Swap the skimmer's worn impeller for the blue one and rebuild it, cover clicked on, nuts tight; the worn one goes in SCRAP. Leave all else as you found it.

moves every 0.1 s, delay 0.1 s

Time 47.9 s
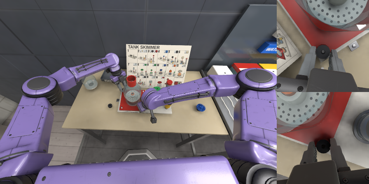C554 R505641321486595527589500545031e592562302 L473641356520595477427499432030e414570301 E497554

R500500500
R500500500
L500499500
hold
R500500500500500500470 L501499500500500500470
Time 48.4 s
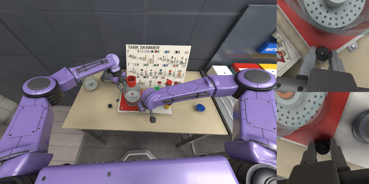C554 R505641321486595528589500545031e592563302 L472641356521595477426500433030e414570301 E497554

L500500500
hold
hold
hold
R500500500500494500500 L500500500500495500500e496502499
R500500500500486500500 L500500500500489500500e492501497
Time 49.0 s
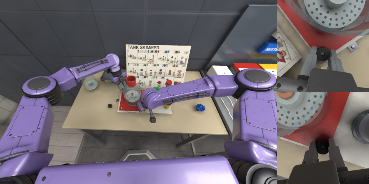C554 R505641321486595527589500546025e592563302 L473641356521595477427500432027e414570301 E497554

R500500500500479500500 L500500500500484500500
R500500500500476500500 L500500500500482500500
R500500500500475500500 L500500500500481500500
R500500500500474500500 L500500500500480500500
R500494500500480500500e508503495 L500500500500481500500
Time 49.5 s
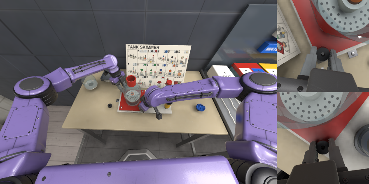C554 R505641321477595521567500574025e597564299 L473640356526595484448500415027e409568299 E497554

R500484500e505497496 L500500500500481500500
R495482493500501500500 L500494499500485500500
R488488484500511500500 L499484499
R480501472500520500500 L491482495500502500500
R473512462500527500500e456493521 L479489490500512500500e484499492
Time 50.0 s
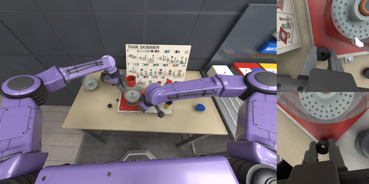C554 R501636316478595521569500573025e594561300 L472636355528595489464500407027e405564297 E497554

R472519460500528500500e448498522 L463502483500521500500e476507489
R475522466500525500500e449503519 L450513477500528500500e470512484
R484522477500517500500 L448519476500530500500
R493521488 L456522478499526500500
R498516496 L471522485499518500500
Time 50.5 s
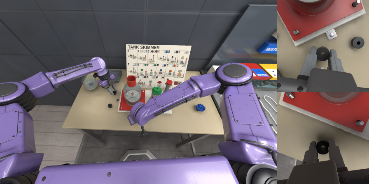C554 R493646303486595527588500547025e576562308 L452642346522595479430501428027e394568291 E497554

L486521493
R501503500 L495516498
R500500500 L499509500500501501500
hold
R500500500500501500500
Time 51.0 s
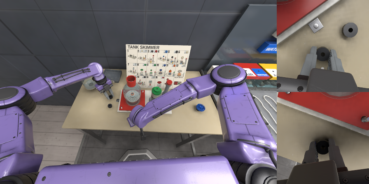C554 R492648303486595527588500547025e575563308 L449647345521595477426500432027e393571291 E497554

hold
hold
L500501500500500500540
L500501500500500500540
L500500500500500500530
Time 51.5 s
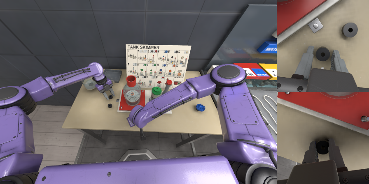C554 R492648303486595527589500546025e575563308 L449648345520595477426499432067e393571291 E497554

hold
hold
L500492499
L501480499500499500500
L506465495501493501500e491483492
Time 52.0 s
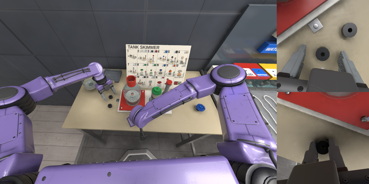C554 R492648303486595527589500546025e575563308 L449645345520595477427499432068e393569290 E497554

L514454489503486502500e488477489
L523448483504477504500e488471487
L529447480504471505500
L533449481503468506500
L535451483502467507500
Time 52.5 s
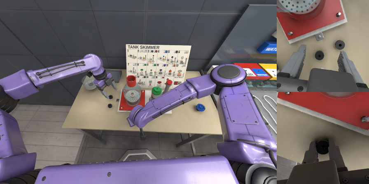C554 R492648303486595527589500546025e575563308 L459623338520597490453501412068e389556285 E497554

L535453487502467507500
L536455491501466508500e525459503
L536457495500466508500e532460505
L537458499500466508500
L537458504499466507500
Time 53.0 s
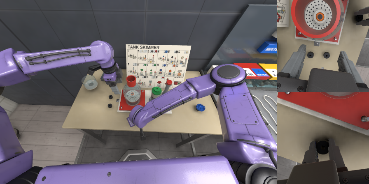C554 R492648303486595527589500546025e575563308 L474604335510599500503500400068e400538286 E497554

L537459507498466507500
L534464508498470506500
L529471509498475506500
L520481507499484504500
L510490504
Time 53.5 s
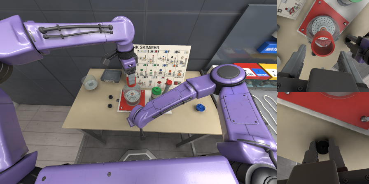C554 R492648303486595527589500546025e575563308 L488588338500600500545500411068e421525287 E497554

L503497501500497500500
hold
hold
hold
hold
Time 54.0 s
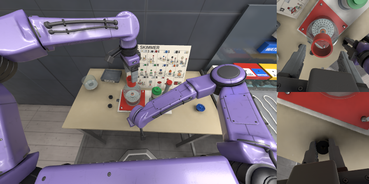C554 R492648303486595527589500546025e575563308 L489588338500600500547500412068e423524287 E497554

hold
hold
L499501500
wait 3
L500512501e498508505
L500524501
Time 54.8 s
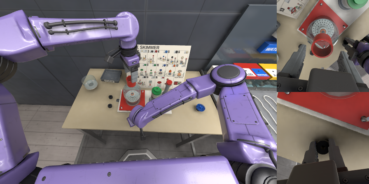C554 R492648303486595527589500546025e575563308 L489588338500600500547500412068e422525287 E497554

L499533501499501500500
L499531501
L500521500
L501510499
hold
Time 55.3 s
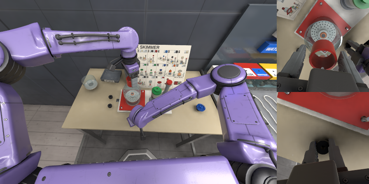C554 R492647303486595527589500546025e575563308 L489600338500600499546500411068e422529290 E497554

hold
hold
R500500500500500500525 L500500500500500500460
L500500500500500500460
L500500500500500500460
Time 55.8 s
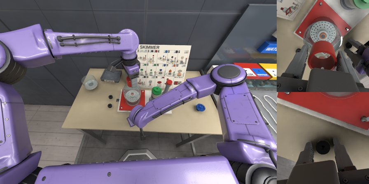C554 R492647303486595527589500546050e575563308 L489600338500600500546500411050e422529290 E497554

L500500500500500500490
L500498500500500500490
L500486500500500500490
L500473500
L500459500e501488492
L500453499e501487491
L500454500
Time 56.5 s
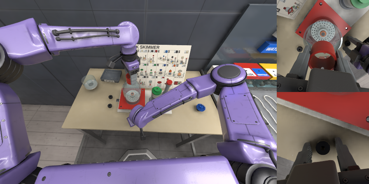C554 R492648303486595527589500546050e575563308 L489589338499600499546499411050e423525288 E497554

L497459500
L486470499
L472480496
L452489494e461498484
R499497500 L438494492e450503480
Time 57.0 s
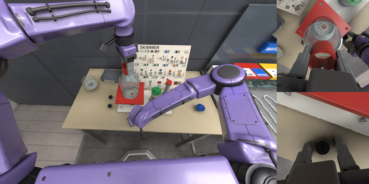C554 R492648303486595527589500546050e575563308 L480577337500600500546500411050e416521282 E497554

R499487500 L428498491e444508476
R499474503499500500500 L426501491e445511473
R499463515496500498500 L426505490e447515472
R498458529493500496500e508480495 L427509490e450519471
R496460546490500494500e502486497 L428515490e453524471
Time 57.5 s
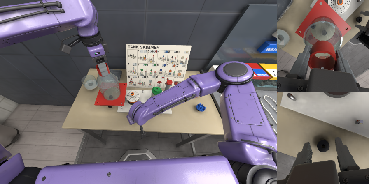C554 R492639306487596525589500546050e577557307 L452577334500600500546500411050e393527271 E497554

R494464556487500493500e493492500 L430522491e456529472
R493469561486500493500e483496503 L435532492
R493474559486500493500e475499505 L443541493
R495481549489500494500e474501505 L458546494
R496487538492500496500 L474544496
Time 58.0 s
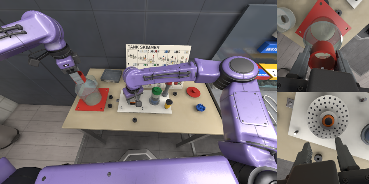C554 R490624330497600505589500546050e571555308 L423590331500600500546500411050e376541260 E497554

R499493522495500498500 L489536498
R500497510498500499500 L497526499
L500514499
hold
hold
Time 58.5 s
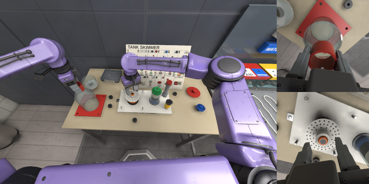C554 R489622338500600499589500546050e566555308 L418604330500600500546500411050e373546259 E497554

L500500499
hold
R501502500
R501510500
R500520500501500500500
R500526500
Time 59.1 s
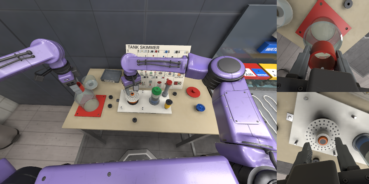C554 R489623338500600500589500546050e566557309 L418604330500600500546500411050e373546259 E497554

R500526500e500514502
R500517501e499512502
R500509500
hold
hold
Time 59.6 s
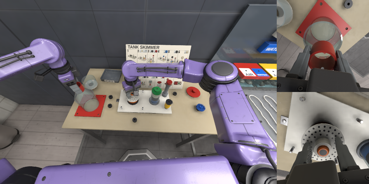C554 R489631338500600500589500546050e566560309 L418604330500600500546500411050e373546259 E497554

hold
R500500500500500500475 L500501500500499500518
hold
hold
hold
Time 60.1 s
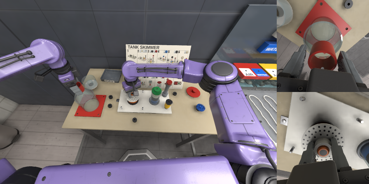C554 R489632338500600500589500546034e566560309 L418604330500600500546500411068e373546259 E497554

R501497500 L501498500
R501486500 L501486500
R501472500 L501474500
R504457498e507478495 L507473503500499500500
R510449496e512475493 L515483507500497500500
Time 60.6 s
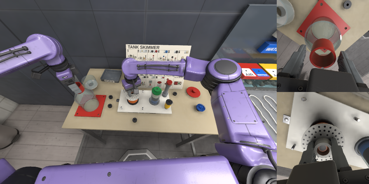C554 R489624338500600501589500546034e567556308 L419597330500600500547500412068e374543259 E497554

R525447491e527473489 L532498515500493500500
R541451487e541474484 L547511522500490500500
R556459484e553479479 L561520524500487500500
R566468483e559486474 L569525522500485500500
R571478484e562494469 L573527518500484500500e546492544
